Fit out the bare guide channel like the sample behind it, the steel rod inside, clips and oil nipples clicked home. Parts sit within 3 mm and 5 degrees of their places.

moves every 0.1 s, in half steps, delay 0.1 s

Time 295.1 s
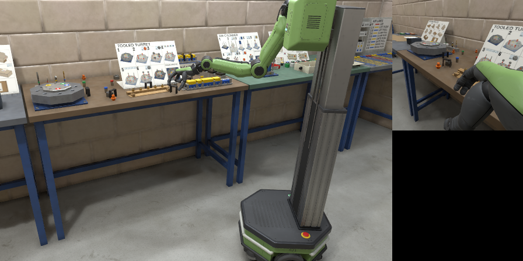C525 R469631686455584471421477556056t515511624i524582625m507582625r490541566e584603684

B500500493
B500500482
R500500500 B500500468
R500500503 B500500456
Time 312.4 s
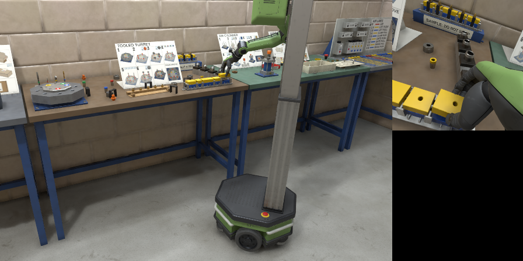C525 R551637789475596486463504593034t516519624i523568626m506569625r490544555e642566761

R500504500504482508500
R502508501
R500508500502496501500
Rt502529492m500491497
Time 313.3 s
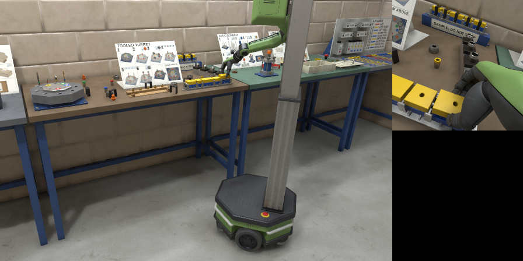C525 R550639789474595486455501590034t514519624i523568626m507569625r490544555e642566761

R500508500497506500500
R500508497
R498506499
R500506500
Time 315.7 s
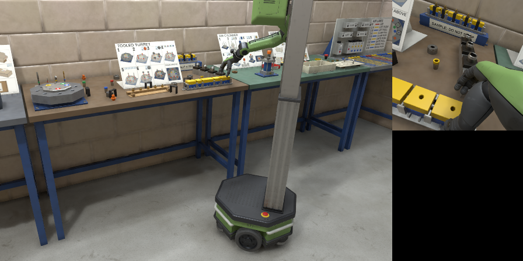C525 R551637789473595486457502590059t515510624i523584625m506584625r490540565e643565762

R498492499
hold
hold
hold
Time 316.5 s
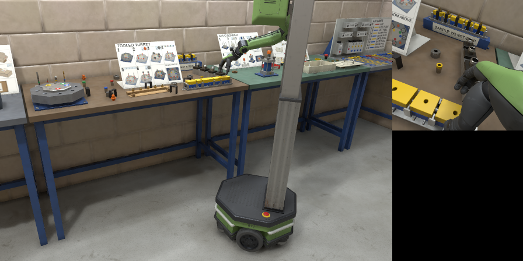C525 R548634787474595485454501589060t515509624i523584626m506584625r490540566e642563765

B493500544
R498500499 B491500553
B490499560
B489499566
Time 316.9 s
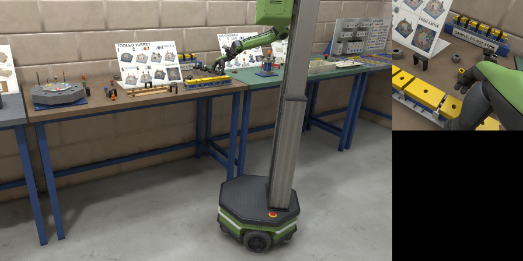C525 R535634776476595481442501581060t515509624i523584626m506584625r490540566e633563769

R499498499 B489499571
B488499574
R499500498 B488499577
B488499578
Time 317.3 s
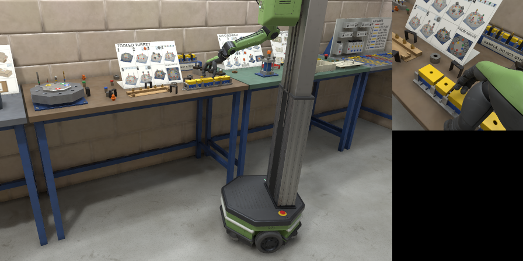C525 R520634758481595477425501566060t515509624i523584626m506584625r490540566e618563772

B488499578
B489499575
B490499570
B490499565
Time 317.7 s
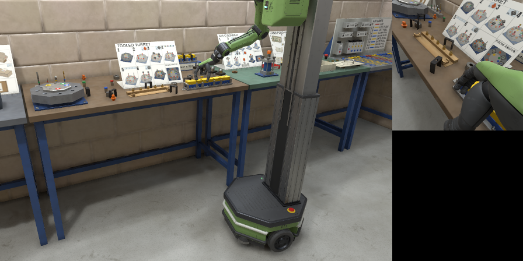C525 R509634736487595473412501547060t515509624i523584626m506584625r490540566e601563772

B491499559
B493499550
R500500502 B495499542
R500500502 B496499533
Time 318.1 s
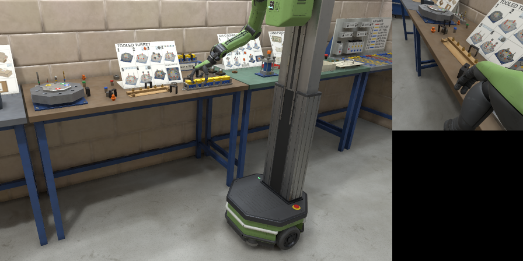C525 R505634719491595471405501532060t515509624i523584626m506584625r490540566e588563769

B497499522
B499499511
R500500502
R500500502
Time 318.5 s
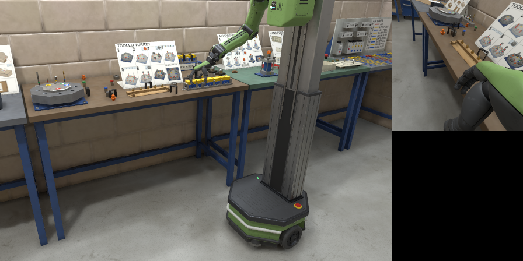C525 R504634714493595471404501527060t515509624i523584626m506584625r490540566e584563768

hold
hold
hold
hold
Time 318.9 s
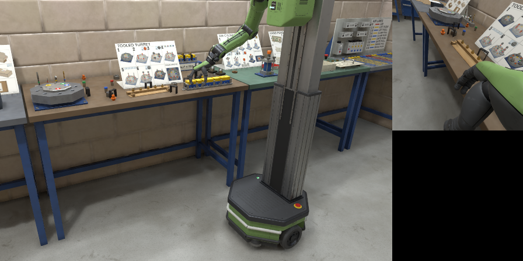C525 R503634714493595471404501527060t515509624i523584626m506584625r490540566e583563768

hold
B500500500
Rt500499500i500502500m500498500
Rt500493501i497509501m499481492
Rt500485500i494516500m499465474
Rt500482499i493517498m500466458
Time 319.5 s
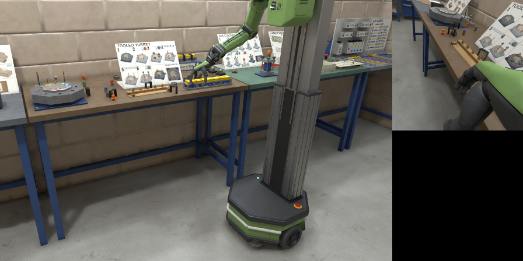C525 R503634713493595471404501527061t515507625i523588626m506577623r490540566e583563768

Rt500487498i495511497m503481465
hold
Rm500498493
Rm500500495
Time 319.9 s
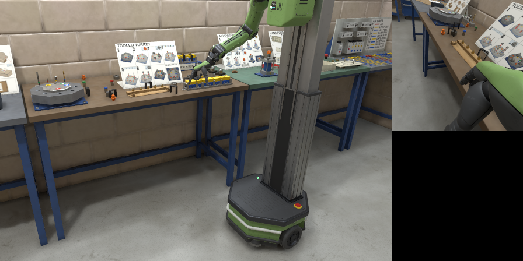C525 R503634713493595471404501527070t515489623i516604624m506543580r490540566e583563768

Rm500501496
R492498503502500502500t500511501i499493501
R473492509508500503500t500517501i499488501
R449486517515502505500t500515501i500490500
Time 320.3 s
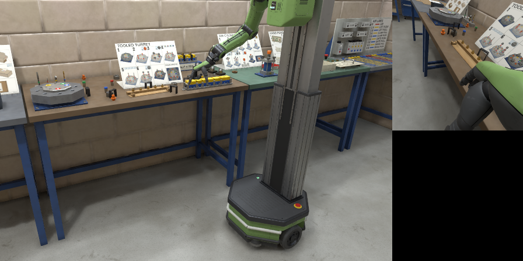C525 R503634714493595471404501527066t515491624i515601625m506544575r490540566e583563768

R424486527522508504500t500505500i500494499
R403488537526516502500t500504500i500503499
R394492544526524500500t501513500i501493501m500500498r500500499
R394496548524528494500t500502500i500496500m499500500r500499500
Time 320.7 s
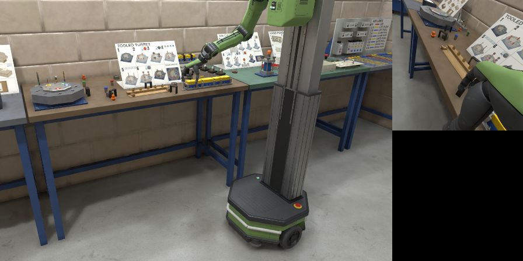C525 R488632720489598486406494532047t515505624i515591626m506544575r490540566e573566763

R400504550521532488500m500500501r500500501
R418512544515532485500i500500499m500500501r500500501
R451518531507526485500
R480518518503516490500
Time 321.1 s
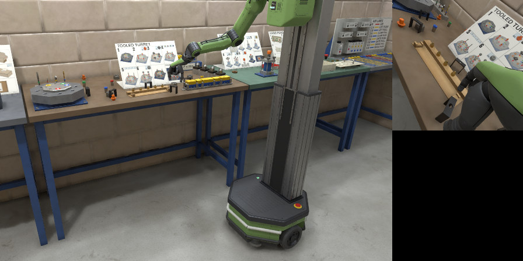C525 R467633730496600502415496552042t515508624i515586625m506544575r490540566e557572749

R497510508
hold
R502498502500500500500
hold
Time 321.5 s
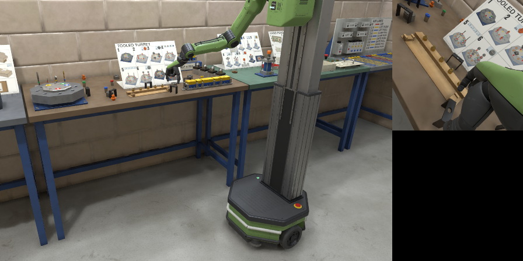C525 R465636732501600503418499558043t515507624i515586625m506544575r490540566e553573744

hold
R502518504496500502500
R507536505492500505500t500504500i500497500
R509542505490500505500t500508500i500492500m500500499r500500499
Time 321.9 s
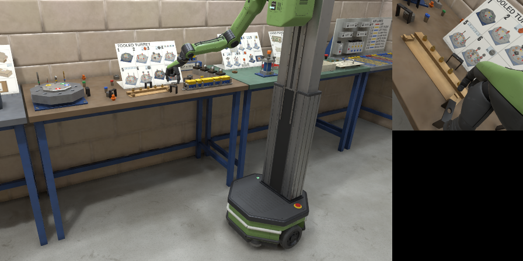C525 R465637732501600502418499558043t515507624i515586625m506544575r490540566e553573744

R504534504490500505500t500503500i500497500
R500520500t501509500i501490500m500500499r500500499
Rt500498500i500502500m500500501r500500501
Rm500500501r500500501
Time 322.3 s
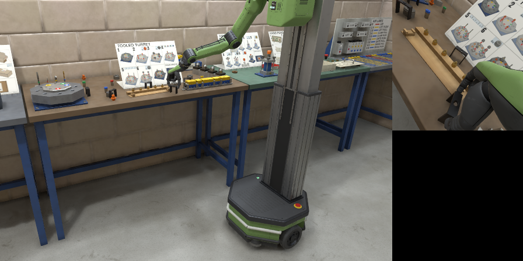C525 R466644733498600497418500558033t515514624i516579625m506544574r490540565e555574744

Rt500503500i500495500
Rt501518497i501480497m500500497r500500498
Rt500503500i499498500m500500499r500500499
Rt500505500i500496500
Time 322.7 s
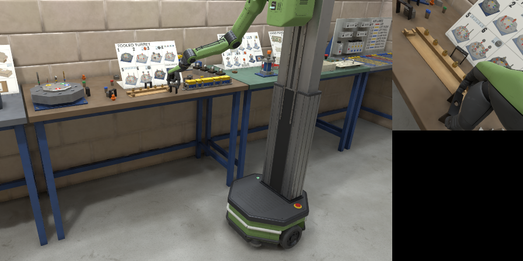C525 R466644733498600497418500558028t515516624i515575625m506544574r490540566e555574744

Rt501517497i502483497m500500499r500500498
Rt502529493i504471492m500500497r500500497
R502498500t502531491i504469490m500500497r500500497
R502486500500500502500t503532491i504468490m500500497r500500497
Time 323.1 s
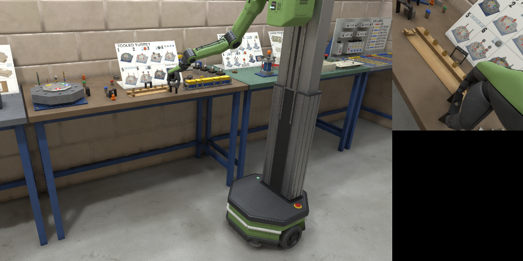C525 R466644733498600497418500558026t515518624i516575625m506544572r490540563e555574744

R502472500502500502500m500500497r500500497
R502462498504502502500m500500497
R502454496504502502500m500500497r500501497
R502444496504502504500
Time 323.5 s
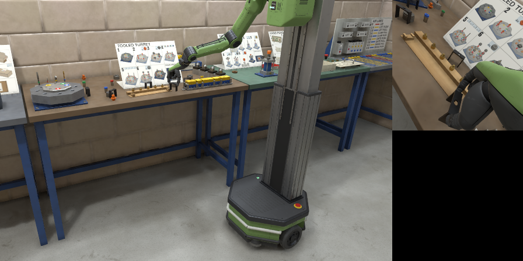C525 R466639733496600498419498558026t515518624i518575626m506544568r490540560e555573746

R506440497506502503500m500500497r500501498
R523444506505504506500
R541456512505506506500m500501498r500501499
R546478516502508502500
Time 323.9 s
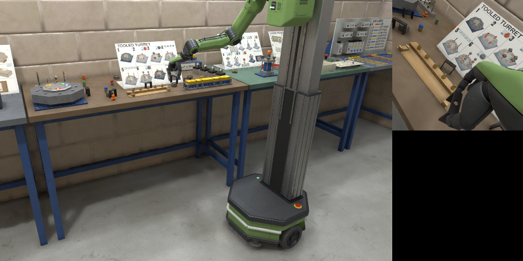C525 R468627733493600502420493560026t515518624i518575626m506544564r490542557e557569753

R537498513500510500500
R521506506
Rt505531491m500500499r500501499
hold
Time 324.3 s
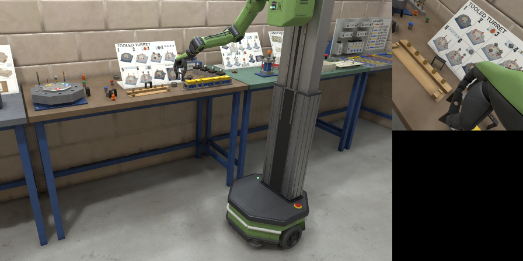C525 R476625736492600503424492564026t515518624i518575626m506545563r490542556e561567759

hold
B499500499
B495500490
B487500473
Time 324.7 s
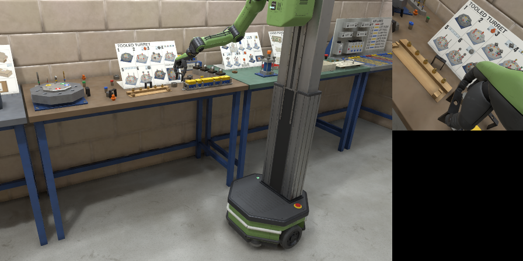C525 R476625736492600503424492564026t516518624i518575626m506545562r490543556e561567759

B478501454
R507498505 B471502439
R509498507 B468502434
B470502438
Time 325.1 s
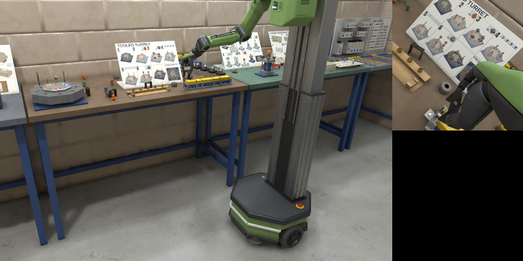C525 R490625756493600504432492572026t516518624i518575626m506545562r490543556e578567769

R499498498500502500500 B475502447
B482501462
R494502494 B491501482
R494502496
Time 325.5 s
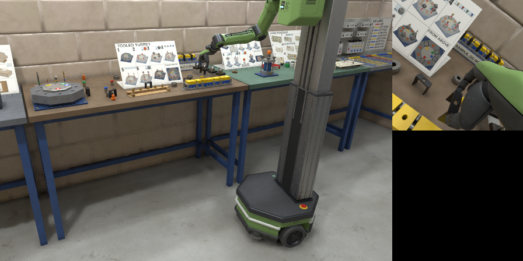C525 R515625781493600505445492583026t516518624i518575626m506545562r490543556e602567780

hold
R495500498
Rt505531491
R504498500500498500500
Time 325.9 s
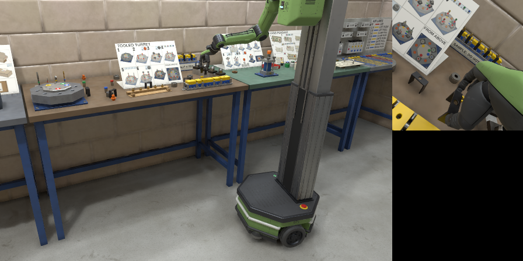C525 R515625781494600505445492583026t516518624i518575626m506545562r490543556e603567780

hold
R500500500500500500500
R497500499
hold
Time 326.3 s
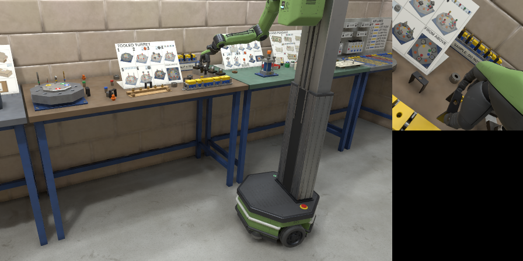C525 R515625781494600505444492583027t519518624i518575626m506545562r490543556e603567780

R502498499 B500500500
R521494498501502502500
R542488497501504502500
R568494493499508503500t501532491
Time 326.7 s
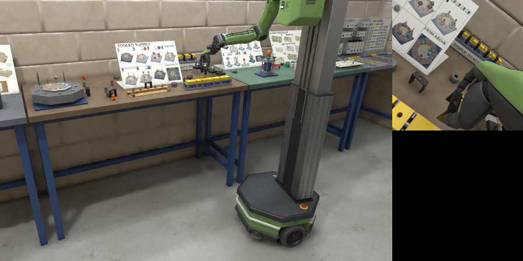C525 R518624781493600505445492583027t519518624i518574626m506545562r490543556e606565782

R586504490496514501500
R576518492493516498500
R549528494494516496500
R522524496495510498500
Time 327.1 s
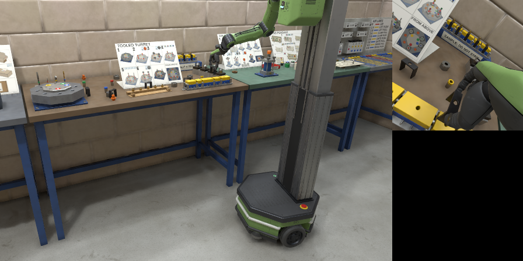C525 R532625780493600503452494588026t517518624i518575626m506545562r490543556e614561786

hold
hold
hold
R504502500499496498500
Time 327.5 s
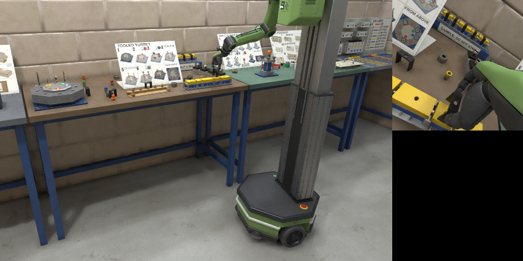C525 R535628779494600501456496590026t517518624i518575626m506545562r490543556e616562785

R506504500499492498500
R506504500
R504504500
hold
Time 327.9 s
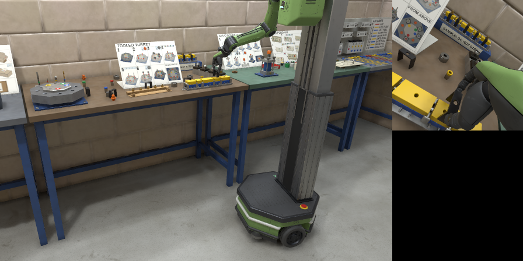C525 R536629779494600501453496588026t517518624i518575626m506545562r490543556e617561786

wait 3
R500500500
hold
R500500500
hold
R500500500500498500500
R500504500
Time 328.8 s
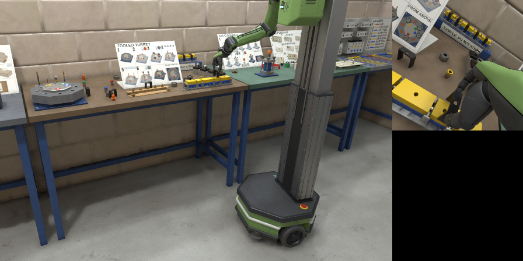C525 R536629780494600501453497588026t517518624i518575626m506545562r490543556e617561786

R501506502499498498500
R500506500
R498506501
hold
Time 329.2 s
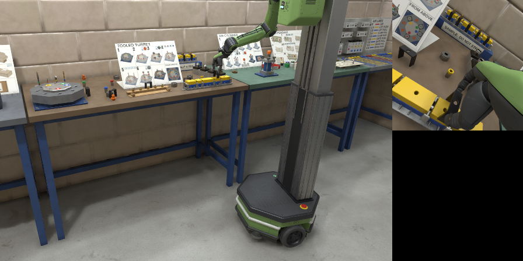C525 R536631780495600501452497588026t517518624i518575626m506545562r490543556e617562785

R499504498
R502508499
R500510500499500498500
R500512500
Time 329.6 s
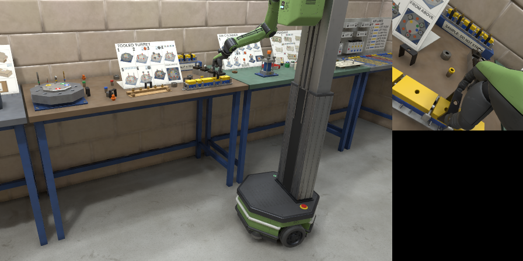C525 R537632780496600500452498588026t517518624i518575626m506545562r490543556e617562785

R500512500498500501500
R500510500498500501500
R500510500
R498510501499500498500
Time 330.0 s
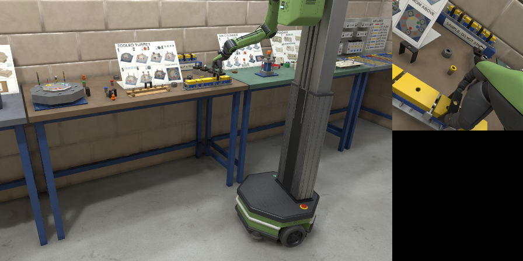C525 R536634780496600499452499588026t517518624i518575626m506545562r490543556e617563784

R500512500
R500512500
R500510500498500501500
R500510500
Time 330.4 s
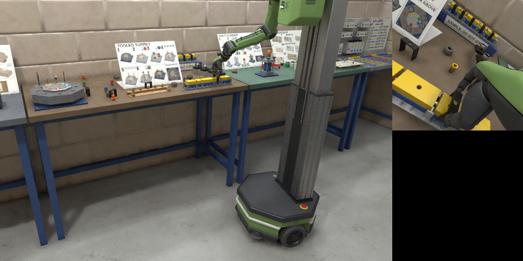C525 R536637780497600498452500588026t517518624i518575626m506545562r490543556e617565782

R500510500
R500510500499500498500
R501508502
R498504501
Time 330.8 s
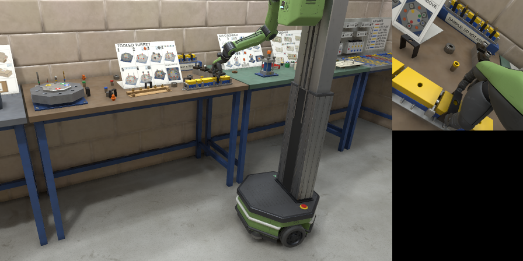C525 R536639780498600497452501588026t517518624i518575626m506545562r490543556e617566781

R497504499
R499506498
R500506500498500501500
R501508502
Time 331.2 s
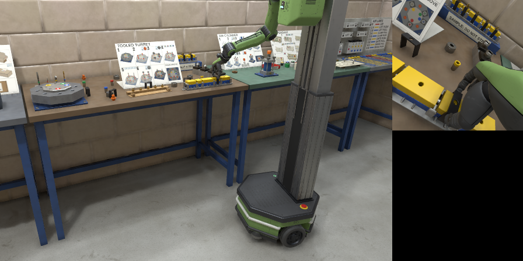C525 R536640780498600497452502588026t517518624i518575626m506545562r490543556e617566781

R503510501
R500510500499500498500
R500512500
R501516502
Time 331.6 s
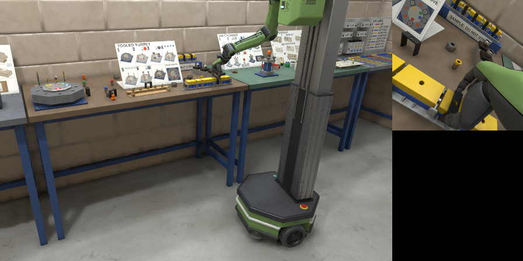C525 R536642780498600496452502588026t517518624i518574626m506545562r490543556e617567780

R501520504497500499500
R501522504
R501526504t501532491
hold
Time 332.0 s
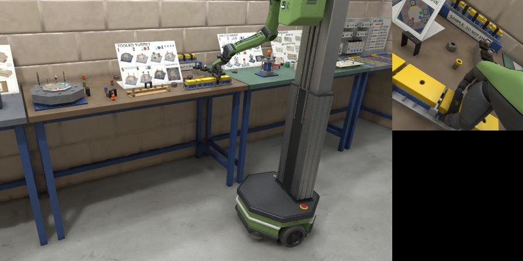C525 R536642780497600495452502587026t516518624i517574625m506545562r490543556e616567780

R497504503499500498500
R499504503
hold
hold
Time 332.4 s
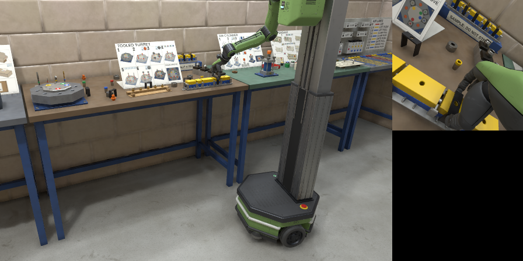C525 R536642780497600496452502588027t516517624i517573625m506545562r490543556e617567780

hold
hold
R498502501500500500500
hold
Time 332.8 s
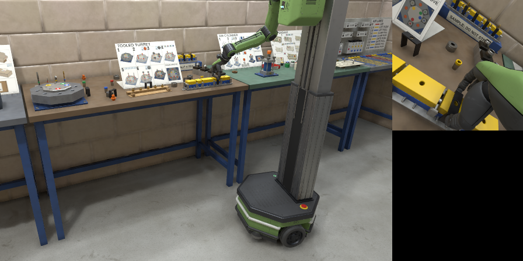C525 R536642780497600496452502588027t516517624i517573625m506545562r490543556e617567780

hold
hold
R498500501
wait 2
Ri501471490
Rt502531492i501474492
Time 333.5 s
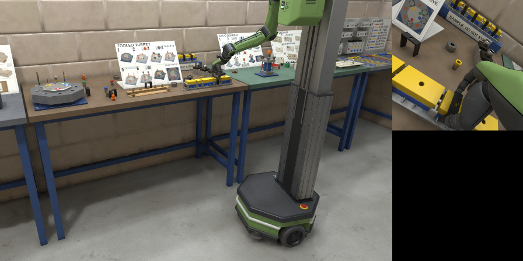C525 R536642780497600496452502588027t516516625i517573625m506545562r490543556e617567780

R500502500t501514498i502488498
Rt501500500i503500500
Rt501498500i502502500
Rt500498500i501502500
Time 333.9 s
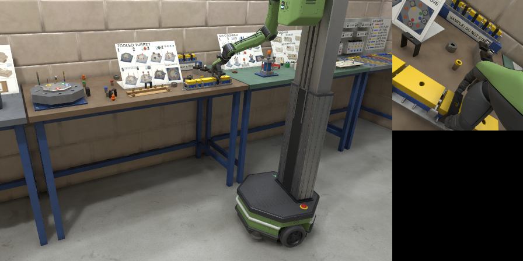C525 R536642780497600496452502588030t516514625i517574625m506545562r490543556e617567780

Rt500497499i501503500
Rt500496499i500506500m500499504r500499503
Rt500498500i499504500m500498507r500499505
Ri498503500m500498507r500499505
